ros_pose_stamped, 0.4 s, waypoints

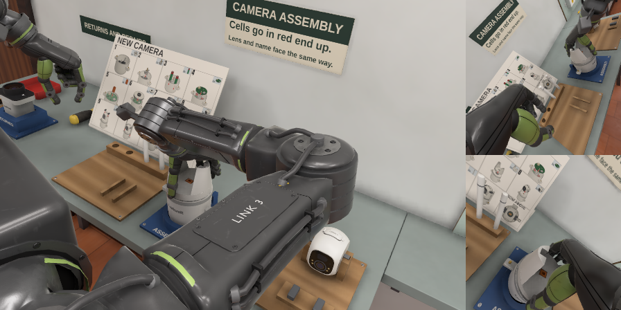R 434 139 109, -2 3 -100, 98 20 -1, 93, tips 14 -6 124, 21 103 125, 4 102 125, -13 97 122, -28 97 106. L 313 407 236, 0 1 -100, -92 39 0, 15, tips 15 -26 124, 15 -68 126, 6 -43 74, -10 -40 66, -21 -39 60. Base. Camera 26 -361 608, 61 56 -55, 71 -70 7
right_pose: {position: {x: 0.4344, y: 0.1389, z: 0.1087}, orientation: {x: -0.634, y: -0.774, z: -0.006, w: 0.015}}
right_gripper: {position: 0.0933}
right_thumb: {thumb_x: 0.0137, thumb_y: -0.0061, thumb_z: 0.1245}
right_index: {index_x: 0.0210, index_y: 0.1026, index_z: 0.1252}
right_middle: {middle_x: 0.0035, middle_y: 0.1019, middle_z: 0.1250}
right_ring: {ring_x: -0.0131, ring_y: 0.0968, ring_z: 0.1218}
right_little: {little_x: -0.0280, little_y: 0.0972, little_z: 0.1060}
left_pose: {position: {x: 0.3130, y: 0.4071, z: 0.2364}, orientation: {x: -0.554, y: 0.833, z: 0.003, w: 0.002}}
left_gripper: {position: 0.0151}
left_thumb: {thumb_x: 0.0147, thumb_y: -0.0256, thumb_z: 0.1244}
left_index: {index_x: 0.0150, index_y: -0.0680, index_z: 0.1255}
left_middle: {middle_x: 0.0059, middle_y: -0.0434, middle_z: 0.0743}
left_ring: {ring_x: -0.0099, ring_y: -0.0400, ring_z: 0.0660}
left_little: {little_x: -0.0213, little_y: -0.0388, little_z: 0.0596}
base: {forward: 0.0000, left: 0.0000, turn_left: 0.000}

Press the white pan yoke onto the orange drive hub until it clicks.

right_pose: {position: {x: 0.4349, y: 0.1383, z: 0.1062}, orientation: {x: -0.635, y: -0.773, z: -0.004, w: 0.015}}
right_gripper: {position: 0.0960}
right_thumb: {thumb_x: 0.0138, thumb_y: -0.0085, thumb_z: 0.1235}
right_index: {index_x: 0.0210, index_y: 0.1047, index_z: 0.1248}
right_middle: {middle_x: 0.0035, middle_y: 0.1064, middle_z: 0.1250}
right_ring: {ring_x: -0.0131, ring_y: 0.1015, ring_z: 0.1218}
right_little: {little_x: -0.0280, little_y: 0.1012, little_z: 0.1041}
left_pose: {position: {x: 0.3135, y: 0.4072, z: 0.2360}, orientation: {x: -0.554, y: 0.833, z: 0.003, w: 0.001}}
left_gripper: {position: 0.0154}
left_thumb: {thumb_x: 0.0146, thumb_y: -0.0257, thumb_z: 0.1244}
left_index: {index_x: 0.0148, index_y: -0.0679, index_z: 0.1255}
left_middle: {middle_x: 0.0057, middle_y: -0.0435, middle_z: 0.0745}
left_ring: {ring_x: -0.0100, ring_y: -0.0399, ring_z: 0.0659}
left_little: {little_x: -0.0210, little_y: -0.0388, little_z: 0.0596}
base: {forward: 0.0001, left: 0.0001, turn_left: -0.001}
